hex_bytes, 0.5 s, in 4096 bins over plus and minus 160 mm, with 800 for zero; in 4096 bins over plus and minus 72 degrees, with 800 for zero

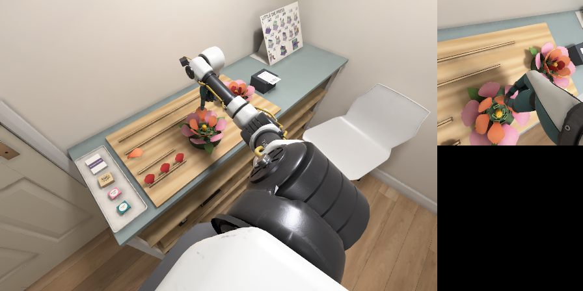R -69 544 625, -22 88 -43, 11 45 88, 0, tips 16 41 124, 17 53 126, 7 45 63, -10 43 56, -22 42 51. Base. Head -53 53. Camera 691, 0 80 60, 100 0 0

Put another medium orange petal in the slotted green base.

7D78678C57FE80880CFF7800800800800800800800800800800800800800800800800800800800800
